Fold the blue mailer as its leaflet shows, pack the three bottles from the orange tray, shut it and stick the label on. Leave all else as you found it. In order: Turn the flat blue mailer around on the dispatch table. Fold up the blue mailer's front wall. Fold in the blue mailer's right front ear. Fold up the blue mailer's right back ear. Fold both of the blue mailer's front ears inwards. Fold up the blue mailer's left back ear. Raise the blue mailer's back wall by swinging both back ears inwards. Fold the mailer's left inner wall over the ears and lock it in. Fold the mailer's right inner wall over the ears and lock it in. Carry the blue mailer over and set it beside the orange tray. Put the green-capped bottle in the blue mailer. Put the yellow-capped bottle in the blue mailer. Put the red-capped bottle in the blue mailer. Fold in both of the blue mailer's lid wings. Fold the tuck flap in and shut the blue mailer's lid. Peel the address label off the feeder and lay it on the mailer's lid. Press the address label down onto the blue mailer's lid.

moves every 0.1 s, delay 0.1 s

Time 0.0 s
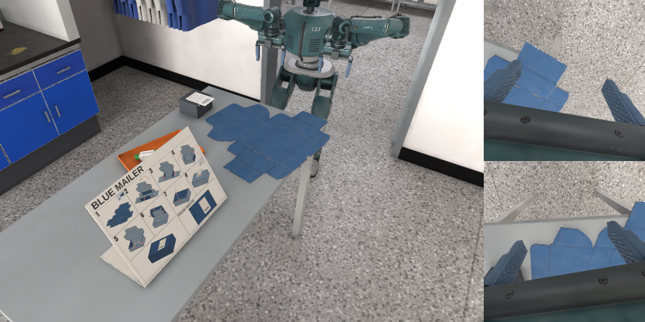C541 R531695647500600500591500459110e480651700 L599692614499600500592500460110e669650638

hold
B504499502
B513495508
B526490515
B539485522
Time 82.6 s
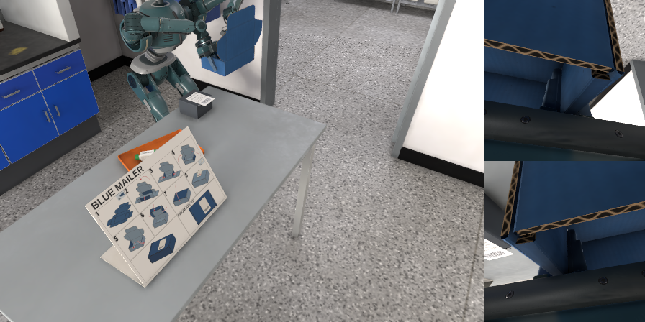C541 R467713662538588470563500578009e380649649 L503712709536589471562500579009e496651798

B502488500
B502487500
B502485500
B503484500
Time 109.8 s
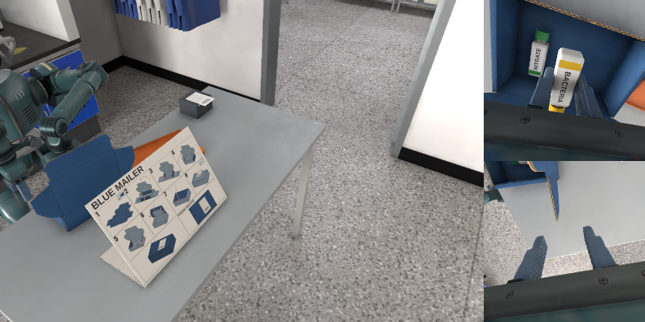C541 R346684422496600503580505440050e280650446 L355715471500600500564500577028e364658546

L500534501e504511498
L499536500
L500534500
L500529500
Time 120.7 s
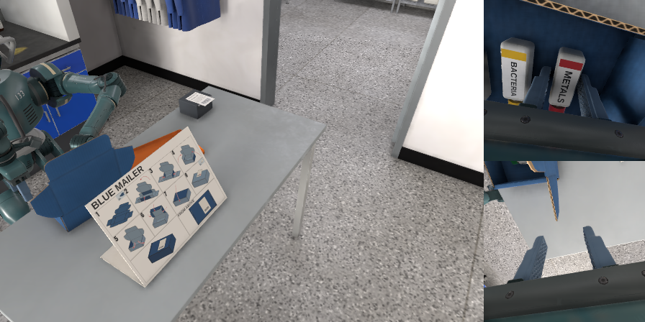C541 R346684422496600503580505440050e280650446 L366741482500600500566500575042e374674556

hold
hold
L500478500500498500500e498487501
L500457500500495500500e496476503
L501449500500494500500e495475504
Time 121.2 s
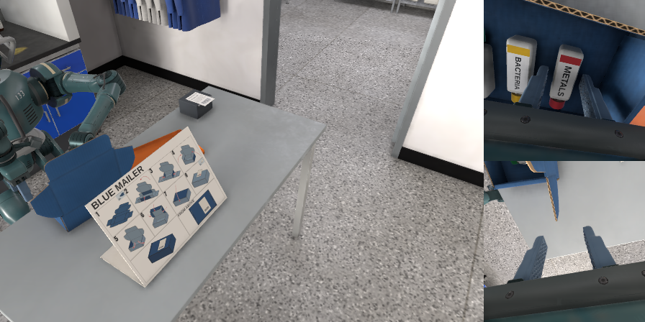C541 R346684422496600503580505440050e280650446 L366734482500600500565500576044e374672557

L502455502501493500500e495480503
L505464504501490500500e495481504
L506471507501486500506e497485507
L508477510500484500500
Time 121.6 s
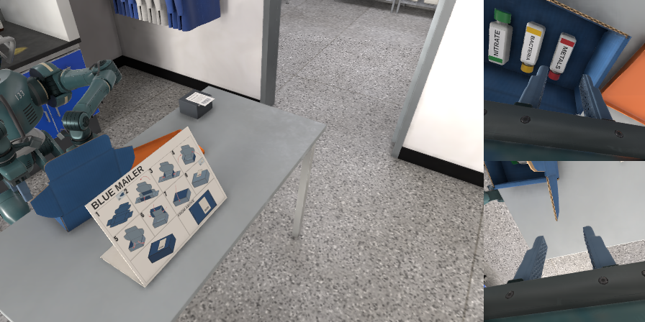C541 R346684422496600503580505440050e280650446 L367718483500600500556500583044e372662558

L510481510500483500500
L510483511501482500500
L510483511501482500500
L510483511501482500500
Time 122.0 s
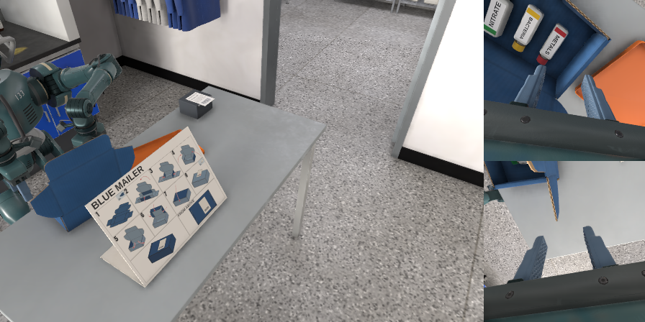C541 R346684422496600503580505440050e280650446 L371708488500600501530499596050e372658562

L510483511501483500500
L510483511501483500500
L510483511500482500500
L510482511500482500500
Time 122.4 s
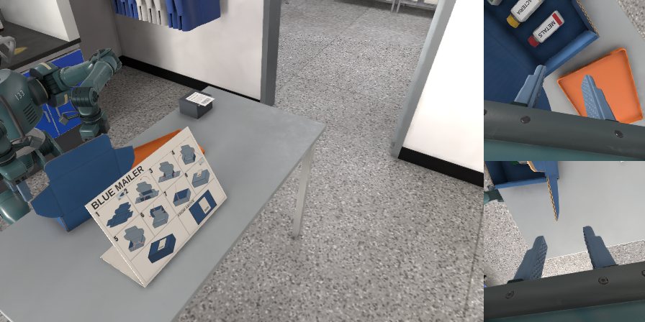C541 R346684422496600503580505440050e280650446 L376700493499600502503498600050e371655566

L510483511501482500500e496489506
L511483509501482500500
L511484506501482500500
L513486502501482500500
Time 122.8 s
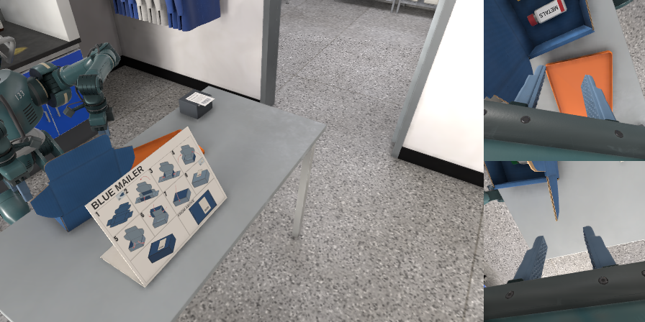C541 R346684422496600503580505440050e280650446 L380692497498600502475497597050e370651569

L515487498501483500500
L517488493501483500500
L518490489500483499500
L520492485500482499500
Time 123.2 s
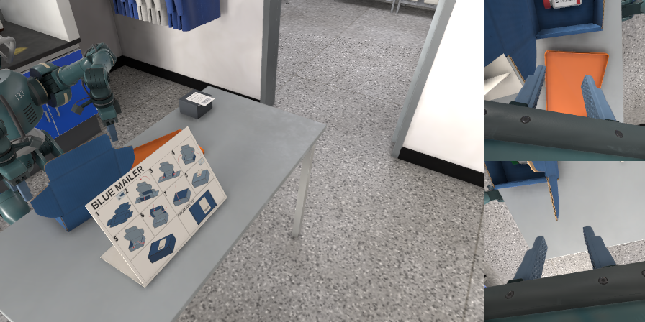C541 R346684422496600503580505440050e280650446 L387687495497600503451496587050e368649565

R501500501500501500500 L521492483501483500500
R505500508500503500500 L518494485501486500500
R508500516500505500500 L514495488500488499500
R510500520500506500500 L513495490500489499500
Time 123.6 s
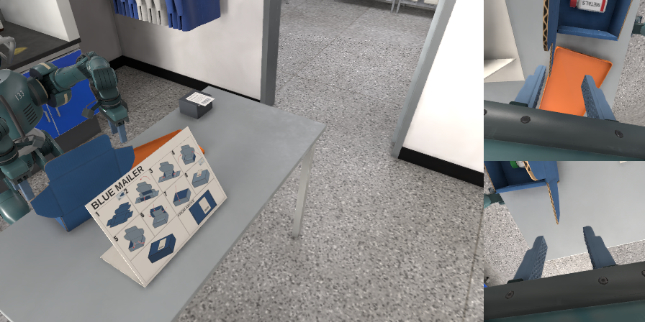C541 R346684423496600503579505438050e281650447 L394684489496600503433495574050e363651551

R507500514500504500500 L509496493500492499500
R503501505
hold
hold
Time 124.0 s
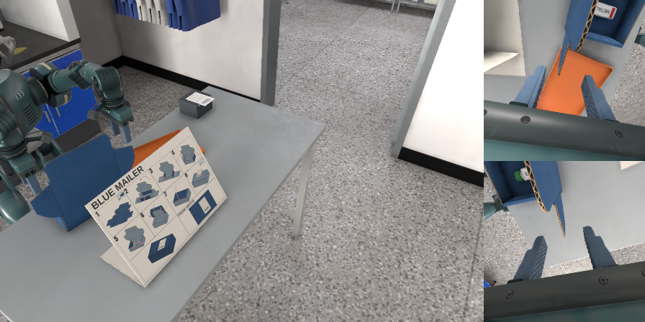C541 R350684429497600503575504434050e282649448 L398682486497600503425496566050e358654541

R499509501 L501509500
R498518501 L500519500
R498522501 L500523502
R498522501500500500460 L499522502500500501460
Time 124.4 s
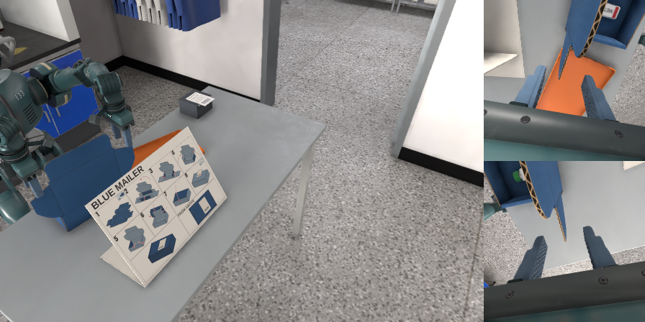C541 R349689429496600503575505434050e280650446 L398688486497600503425496566050e361654545

R498522501500500500460 L499522502500500501460
R498520500500500500460 L500520501500500500460
R499512500500500500460 L500512501500500500460
hold
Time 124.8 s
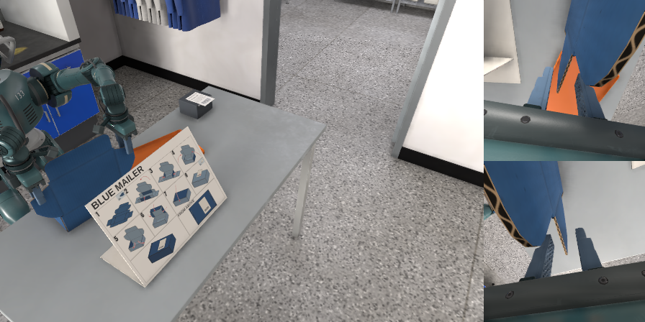C541 R348698430496600503575505434026e277652442 L398697487497600503425496566027e366657551

hold
hold
hold
hold
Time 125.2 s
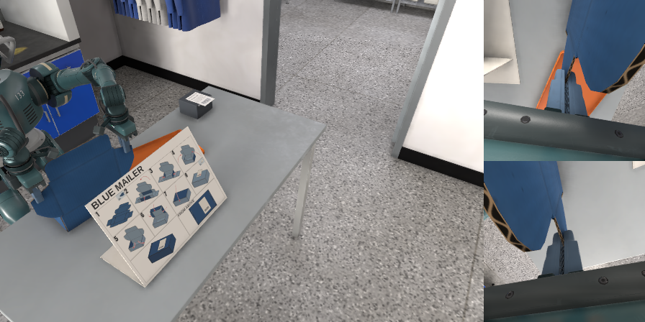C541 R348698430496600503575505434002e277652441 L398697487497600503425495566002e366657551

hold
R498500503499508499500e495494500 L497500502500492499500
R496500505499516499500 L494500503500484499500
R495500506499518500500 L493500504500482499500e501491511
R496500506499518500500 L493500503500482499500
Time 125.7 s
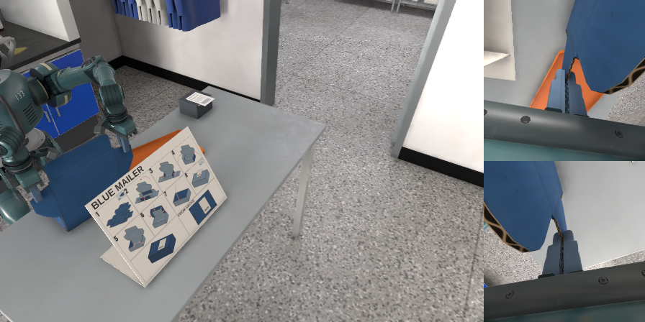C541 R347698431497600502567503426002e275650441 L397697488497600502418497557002e367656554

R496500507499519499500 L493500503500482499500
R496500507499518500500 L493500503500482499500
R497500507500518500500 L492500502500481499500
R497500507500519500500 L492500501500481499500
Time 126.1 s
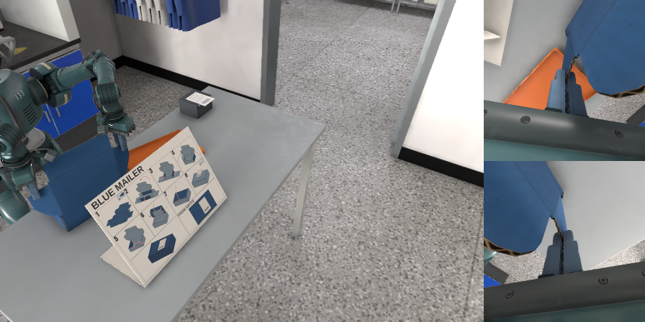C541 R345698433499600501544502410002e272648441 L394697490499600501405498532002e368653558

R498500508499519500500 L492500500500482499500
R498500508499518499500 L492500500500482499500
R499500508500518499500e497492504 L492500500500482500500
R499500508500518500500 L492500500500482500500
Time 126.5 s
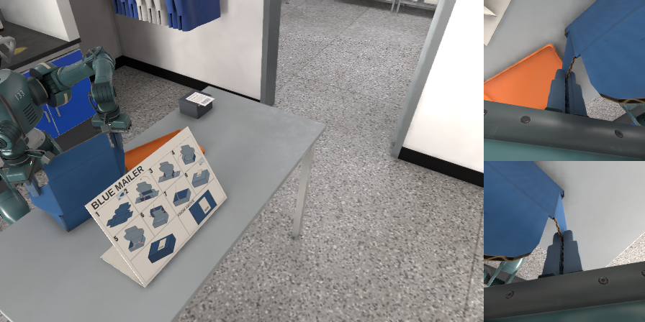C541 R344698436500600500517500402002e269645441 L391697490500600500400500504002e368651561

R500500508500518499500 L493500499499482499500
R500500508500518499500 L493500499499482499500
R500501508500518499500 L492500498499482499500
R501501508499518499500 L492500498499482499500
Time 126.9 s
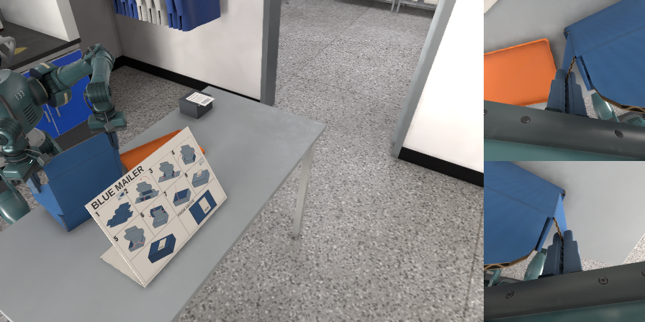C541 R344698439501600500490500401002e268643443 L388697490500600500403500477002e367649563

R501501508499518499500 L492500498499482499500
R501501508500518499500 L493501497498482499500e496492502
R501501508499518498500 L493501497498482499500
R501502508499518497500e496499499 L492501497497482498500
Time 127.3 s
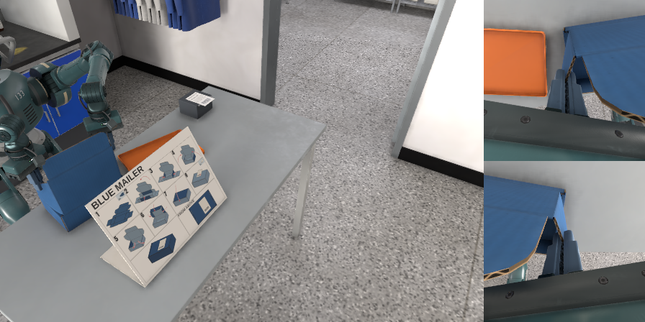C541 R344699442502600498466499406002e268640444 L385697490502600498411501454002e366646564

R501502508499518496500e495499498 L492501498496482498500
R501502508499517495500 L492501498496483497500
R501503508499517495500 L492502498496483497500
R500503509498517495500 L492503498495484497500
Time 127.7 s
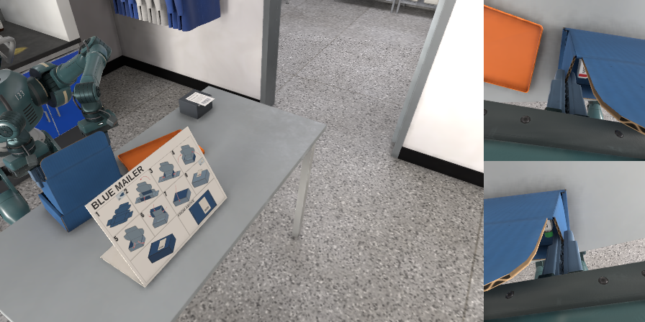C541 R344699446507600494439500421002e266638445 L381698489506600494429500429002e364643566

R497506509495513492500e489492501 L491505501492488494500
R493509509492507489500e483494496 L490507505490493490500
R490511509490503488500e480492498 L488509508489496488500
R489512509489502487500e481491500 L488511509489498487500
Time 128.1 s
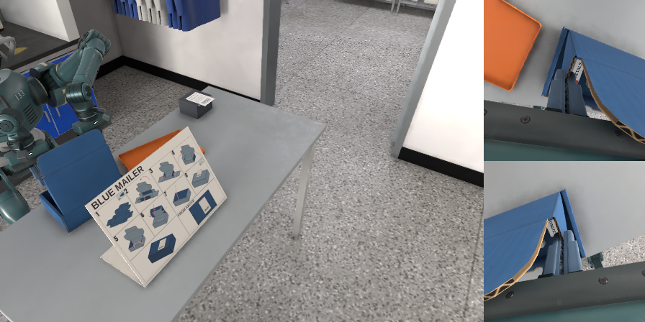C541 R343701450518597484426503433002e261635445 L377700490517597485443497418002e363639573

R489513509489501487500e485494499 L488512509489500487500e494491521
R490514508489500487500e490497498 L490512509489500487500e499497518
R490515507488500487500e495499498 L491513508489501486500e502502514
R491515505487499488500e500502498 L492514507490502486500e505505509
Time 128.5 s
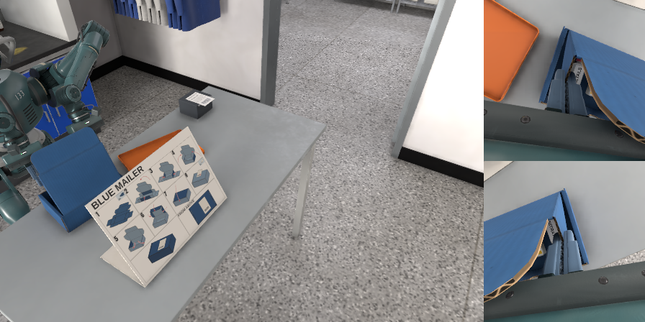C541 R338707454537587468426507433002e254632445 L372706494537587468443494418002e361635582

R492516503487497490500e505505497 L493514507492504486500e508510506
R493515502487495491500e509504500 L495513507494505486500e511513503
R496509501491497495500 L497507503496504492500
hold
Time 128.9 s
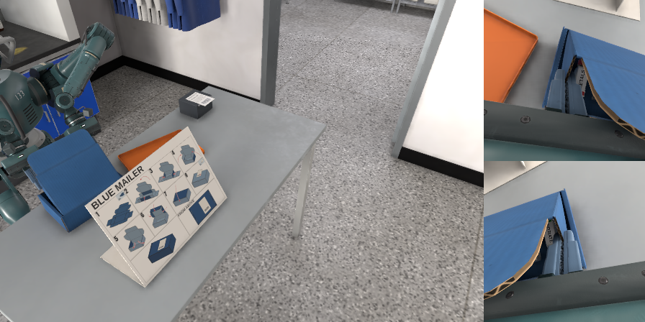C541 R335713457552573455431505428002e255633444 L370712497552572455438496422002e364639585

L500499499500500500500
hold
hold
R500500499499500500520
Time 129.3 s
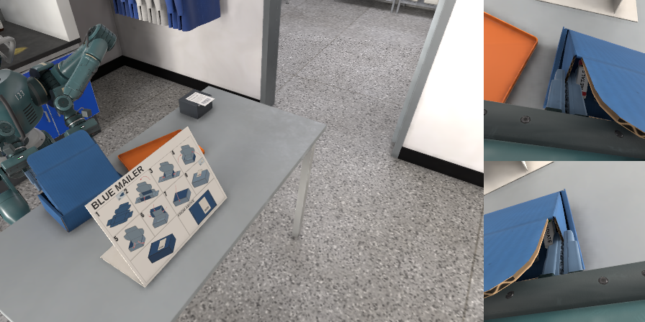C541 R334714457553571454431504427002e255633445 L369712497554571454437496422002e365639585

R498499499
R496495501 L500500500
R493491503501500500500
R486483508506500500500
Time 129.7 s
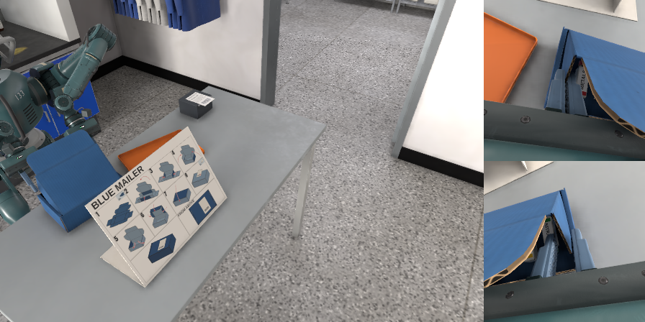C541 R333713457553571453432504427022e255632445 L369712497553571454437496422002e365639585

R481478511511500499500e464503486
R482484504515500498500e461518474 L500500500
R486493494517500498500e460526471
R488498490518500499500
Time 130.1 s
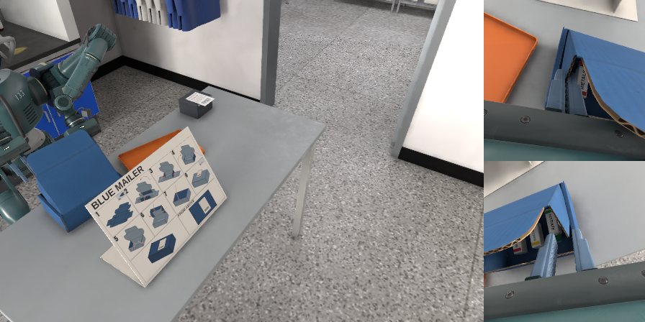C541 R326705460555576464432516429022e241635438 L369712497553571454437497422002e365639585

R489498491518499499518
R489497492518499498500
R490497492518500498500
R492496493519500498500
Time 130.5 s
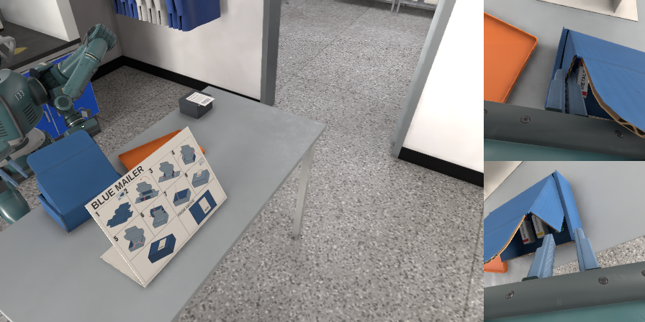C541 R321704457557581487433537435031e224647429 L369712497553571454437497422002e365639585

R494496495519499498500
R497496497518499499500
R500495499518500499500
R502494500518500498500
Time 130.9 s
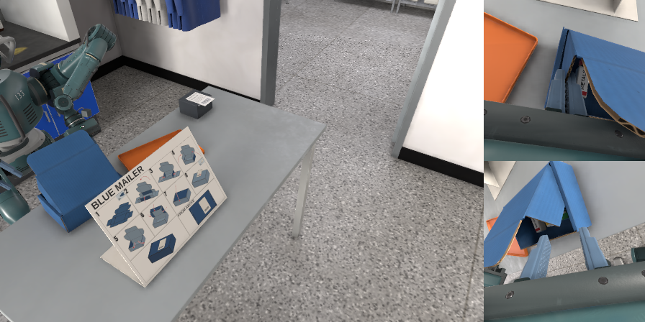C541 R318702454560579510435556448040e214659426 L369712497553571454437497422002e365639585

R502494501518499498500
R503494501518499498500
R503494502518500498500
R503494501518500498500
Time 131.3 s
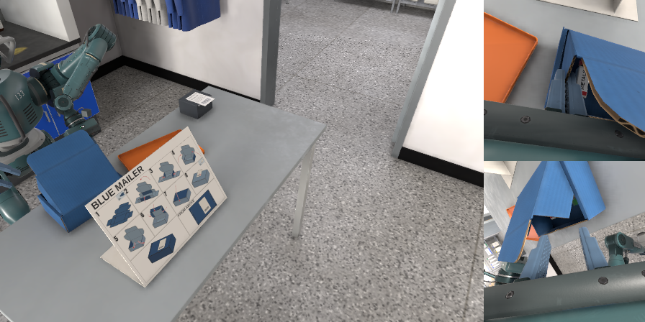C541 R319700454562572531437570465040e212665424 L369712497553571454437497422002e365639585

R503493501518499498500
R503493501518499498500
R503493500518500498500e499507499
R502493500518500498500
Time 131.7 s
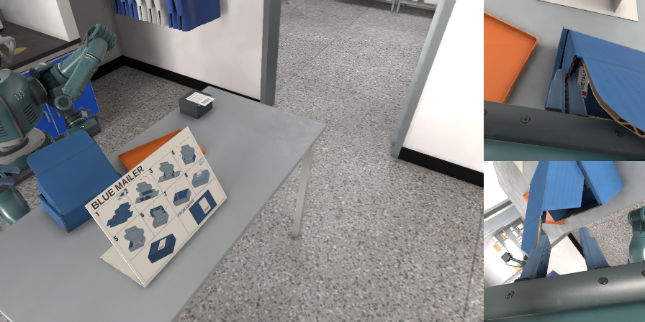C541 R321697455564558550440579485040e211671423 L369712497553571454437497422002e365639585

R502492500518499498500
R503492500518499498500
R503493501518499498500
R503493501519499498500
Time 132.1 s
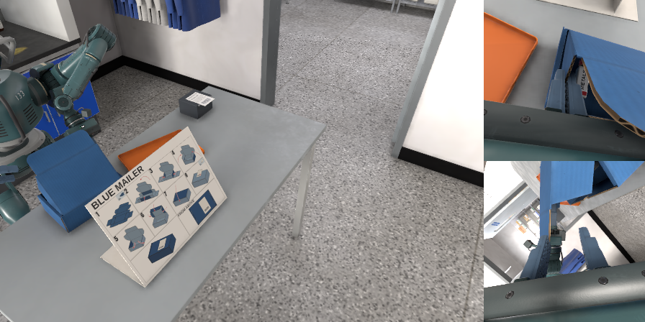C541 R322694455566540564443582507040e211674422 L369712497553571454437497422002e365639585

R504494502519500498500
R505497504518500498500
R506498506518499498500
R506499507518499498500
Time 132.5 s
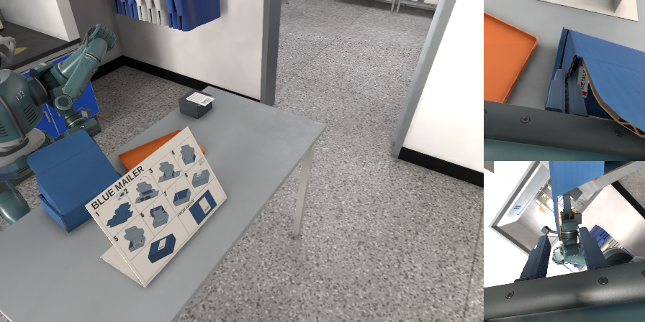C541 R323691455566522572445579527040e213679421 L369712497553571454437497422002e365639585

R506500507517500498500
R504500504511500499500
hold
hold
